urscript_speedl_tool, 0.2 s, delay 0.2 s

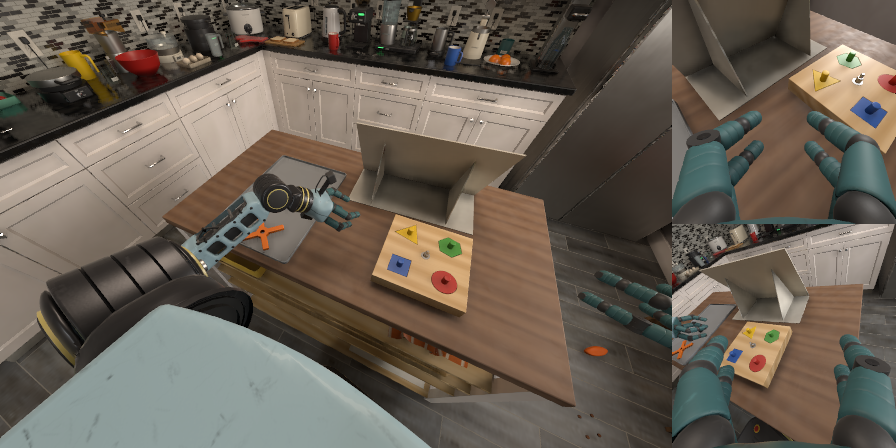R 431 320 124, -12 47 87, 96 29 -2, 112, tips 19 -66 131, 19 66 131, -19 66 131, -19 -66 131. L 29 458 416, 74 60 31, 39 -1 -92, 46, tips 19 31 131, 19 -31 131, -19 -31 131, -19 31 131. Base. Head 35 51. Camera 1433, 0 78 63, 100 0 0

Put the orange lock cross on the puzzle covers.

speedl(in_tool([0.000, 0.000, 0.000, 0.00, 0.00, 0.00]), a=5) # right
rq_move(0) # right
set_thumb([0.000, 0.000, 0.000]) # right
set_index([0.000, 0.000, 0.000]) # right
set_middle([0.000, 0.000, 0.000]) # right
set_ring([0.000, 0.000, 0.000]) # right
speedl(in_tool([-0.131, -0.142, -0.131, 0.54, -0.03, -0.40]), a=5) # left
rq_move(149) # left
set_thumb([0.000, 0.000, 0.000]) # left
set_index([0.000, 0.000, 0.000]) # left
set_middle([0.000, 0.000, 0.000]) # left
set_ring([0.000, 0.000, 0.000]) # left
set_base([0.000, 0.000, 0.00])
set_head([0.00, 0.00])
